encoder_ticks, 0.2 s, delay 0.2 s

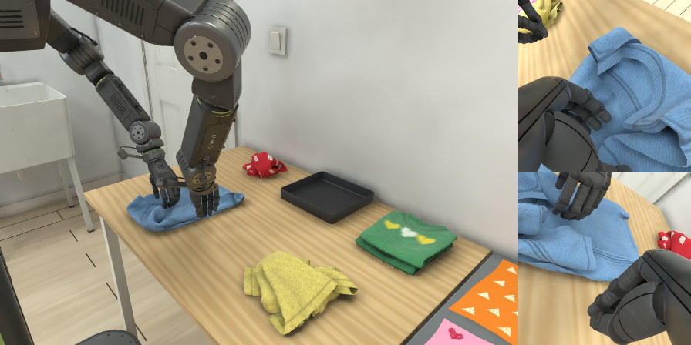R joints 61 43 -135 93 137 19 -67, 353 -179 832, 0 0 -100, 60 80 0, 0, tips 11 34 103, 18 41 105, 3 42 105, -10 42 102, -23 44 92. L joints 46 21 -110 72 75 -20 -36, 342 23 789, 0 10 -99, -1 99 10, 46, tips 12 -10 104, 18 -68 105, 3 -69 105, -10 -69 103, -23 -70 92. Torso joints 936. Base. Camera -44 -885 1311, 58 70 -42, 77 -64 -1
2746,2537,510,3106,3611,2261,1289,0,11,34,103,18,41,105,3,42,105,-10,42,102,-23,44,92,2566,2287,794,2865,2900,1823,1642,46,12,-10,104,18,-68,105,3,-69,105,-10,-69,103,-23,-70,92,936,0,0,2048

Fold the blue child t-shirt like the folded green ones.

2746,2537,510,3105,3610,2261,1289,0,13,38,102,17,39,104,4,40,105,-10,42,102,-23,44,92,2552,2270,794,2825,2941,1832,1593,46,12,-10,104,18,-68,105,3,-69,105,-10,-69,103,-23,-70,92,937,0,0,2048
